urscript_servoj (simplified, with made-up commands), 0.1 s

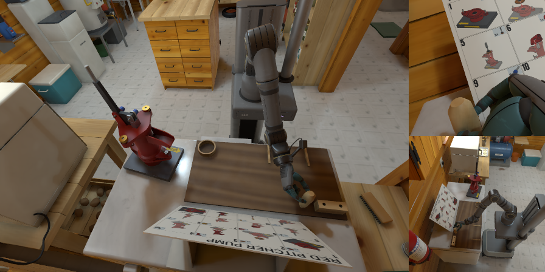R joints 11 40 21 120 -9 -44 62, 571 148 87, 46 76 -47, 86 -52 0, 13, tips 13 21 104, 12 57 105, 6 37 57. Torso joints 580. Base. Camera 846 -90 722, -61 -15 -78, -13 99 -9
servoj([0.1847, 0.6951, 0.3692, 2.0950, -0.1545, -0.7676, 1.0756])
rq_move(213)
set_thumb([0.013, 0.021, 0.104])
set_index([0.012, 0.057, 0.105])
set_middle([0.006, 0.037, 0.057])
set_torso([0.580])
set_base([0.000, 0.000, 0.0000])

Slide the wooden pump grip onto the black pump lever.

servoj([0.2375, 0.5208, 0.3755, 2.2077, -0.1015, -0.7262, 1.1113])
rq_move(255)
set_thumb([0.016, 0.046, 0.095])
set_index([0.017, 0.032, 0.095])
set_middle([0.006, 0.037, 0.055])
set_base([0.000, 0.000, -0.0001])
